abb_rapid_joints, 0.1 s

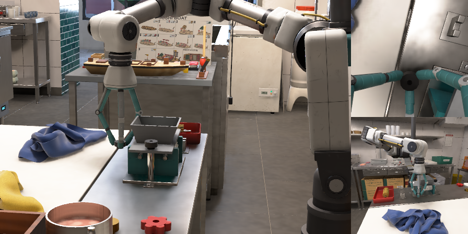R joints 117 23 -114 89 -71 75 69, 549 -9 896, 0 1 -100, -99 15 0, 24, tips 0 -18 198, 15 9 199, -16 10 199. Torso joints 266. Base. Camera 83 1391 1309, 22 -95 -23, -97 -23 2
MoveAbsJ [116.7,23.1,-113.9,89.4,-70.8,75.1,68.7], vmax, fine, tool0;
g_MoveTo 23.5;
Set_thumb [0.0,-17.8,198.1];
Set_index [15.4,9.3,198.6];
Set_middle [-16.0,9.6,198.6];
Set_torso [266.1];
Set_base [0.0,0.0,0.0];

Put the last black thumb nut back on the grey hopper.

MoveAbsJ [117.3,23.3,-112.8,88.8,-70.1,77.1,62.8], vmax, fine, tool0;
g_MoveTo 8.9;
Set_thumb [0.0,-4.8,194.0];
Set_index [-2.1,-1.6,191.8];
Set_middle [2.6,-1.8,191.2];
Set_base [0.1,0.0,0.0];
